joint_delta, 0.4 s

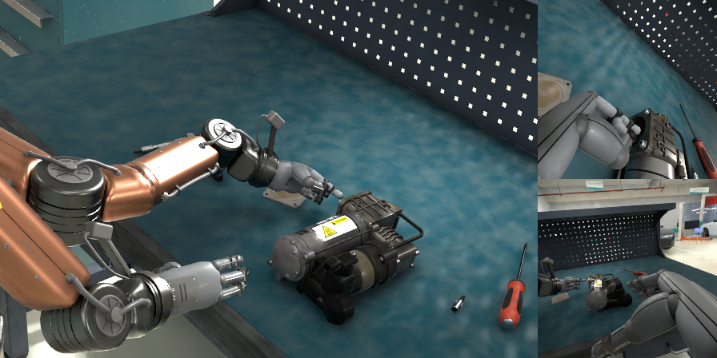R joints 2 27 -11 115 -89 -51 96, 503 -84 177, -4 86 -51, 97 15 18, 81, tips 13 -10 103, 18 89 104, 3 90 105, -11 90 102. L joints -33 106 -100 97 -21 -52 -151, 684 275 74, 89 -41 -18, -29 -83 47, 0, tips 18 -37 67, 15 -39 104, 5 -37 62, -9 -34 55. Torso joints 28. Camera 592 -946 874, -1 84 -54, 99 8 9

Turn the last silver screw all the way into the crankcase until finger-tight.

L483494500501485512511500t500500500i500499500m500500501r500500500
